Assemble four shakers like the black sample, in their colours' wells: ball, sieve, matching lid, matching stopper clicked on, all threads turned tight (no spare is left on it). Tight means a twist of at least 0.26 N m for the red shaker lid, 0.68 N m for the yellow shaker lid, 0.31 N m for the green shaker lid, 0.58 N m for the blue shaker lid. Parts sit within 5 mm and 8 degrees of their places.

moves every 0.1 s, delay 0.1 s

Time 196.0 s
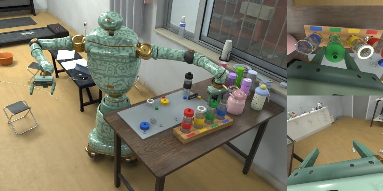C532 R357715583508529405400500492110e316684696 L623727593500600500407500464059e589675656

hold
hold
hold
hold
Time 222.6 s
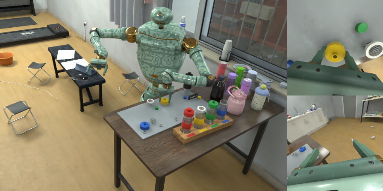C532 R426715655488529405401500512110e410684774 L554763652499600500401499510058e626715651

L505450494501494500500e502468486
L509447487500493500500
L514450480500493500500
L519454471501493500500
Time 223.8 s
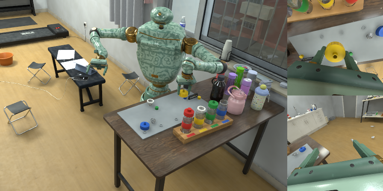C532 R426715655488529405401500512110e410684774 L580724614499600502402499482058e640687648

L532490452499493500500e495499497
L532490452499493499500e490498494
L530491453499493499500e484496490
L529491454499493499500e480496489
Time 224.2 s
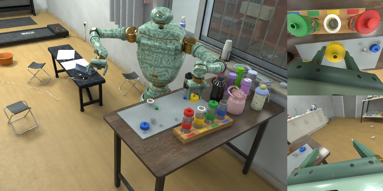C532 R426715655488529405401500512110e410684774 L593720594499600502404499472058e638685647

L526495459499494500500
L518506474499496499500
L508517488
L502515497499499499500
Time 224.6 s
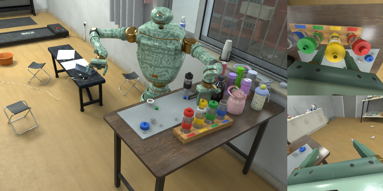C532 R426715655488529405401500512110e410684774 L602720580499600502406500465058e631684643

hold
hold
hold
L499501501
L499503502
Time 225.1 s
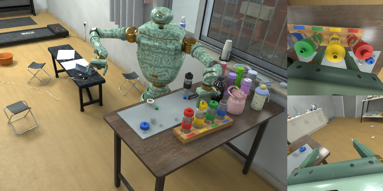C532 R426715655488529405401500512110e410684774 L603722580499600501407500464058e630686643

L499504502
L500504502
L500505501
L500506501
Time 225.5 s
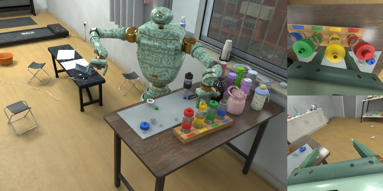C532 R426715655488529405401500512110e410684774 L602724580499600501407500464058e631687643

L500506500
L500505500
L500505500
L500505501
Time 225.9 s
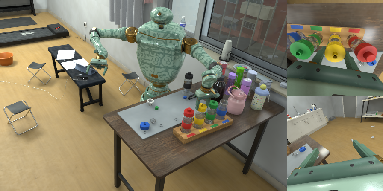C532 R426715655488529405401500512110e410684774 L602727580499600501407500464058e631688643

L500505501
L500506501
L500505501
L500500500500500500500
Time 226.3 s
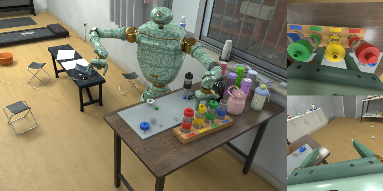C532 R426714655488529405401500512110e410684774 L602728580499600501407500464058e631689644

hold
hold
hold
hold
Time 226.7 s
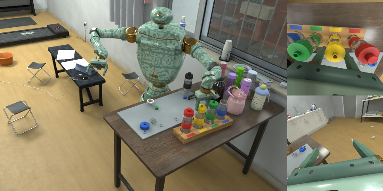C532 R426715655488529405401500512110e410684774 L602728580500600501407500464058e631689643

hold
hold
L500500500500502500500
L500500500500510501500
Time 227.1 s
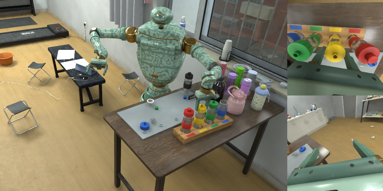C532 R426715655488529405401500512110e410684774 L602728580500600501407500464058e631689644

L500501500500520501500
L500501501500530501500
L500501501499538501500
L499501500499542501500
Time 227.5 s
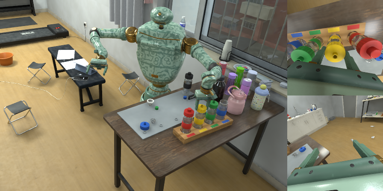C532 R426715655488529405401500512110e410684774 L602728580500600501401500489058e631690643

L499501500500540501500
L499501500500526501500
L499501501500511501500
hold
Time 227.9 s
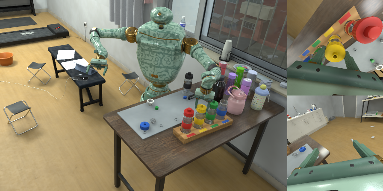C532 R426715655488529405401500512110e410684774 L602728580500600501408500539058e630692643

hold
L500500500500500500500
hold
hold
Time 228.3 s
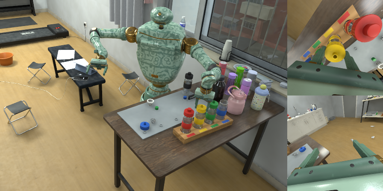C532 R426715655488529405401500512110e410684774 L602728580500600500409500541058e630692643

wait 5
L500499500500500500522
hold
hold
hold
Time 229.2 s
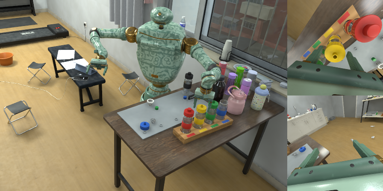C532 R426715655488529405401500512110e410684774 L602728580500600501409500541080e630692643

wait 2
L500488501500500501500
L499474502500499501500
L495461506500496501500
L488459512500494500500
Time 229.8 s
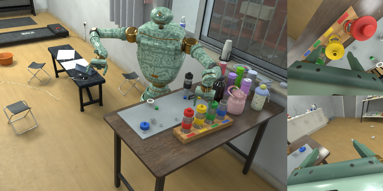C532 R426715654488529405401500512110e410684774 L602723580499600501409499541080e630689643

L476473522500493500500e508476501
L465493530501493500500e508489503
L461510534501493500500
L460518534501493500500
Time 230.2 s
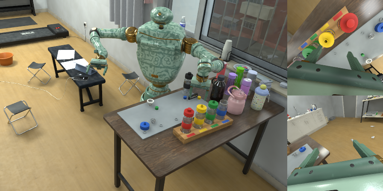C532 R426715655488529405401500512110e410684774 L593713588499600500405499532080e633681643

L460521535501492500500
L460521536501492501500
L461521535501493501500
L460522534501493501500e487512496
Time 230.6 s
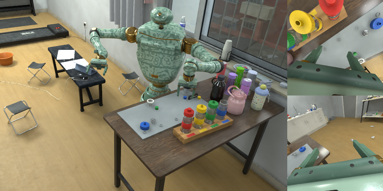C532 R426715655488529405401500512110e410684774 L576721602500600500402500521080e632683643

L460522534501493501500e483513495
L460521535500493501500e480512494
L461521535500493500500e478510494
L461521534500493500500e475510494
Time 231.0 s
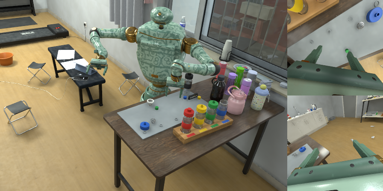C532 R426715655488529405401500512110e410684774 L560730616499600501401499511080e626688641

L461522534500492500500e473513495
L464525532501493501500
L472532524501493501500
L481538516500494501500
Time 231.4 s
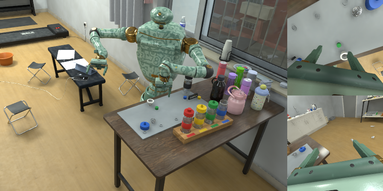C532 R426715655488529405401500513110e410684774 L543739629500600501400500500080e614693639

L490536509499495500500
L497528503
L500515500
hold
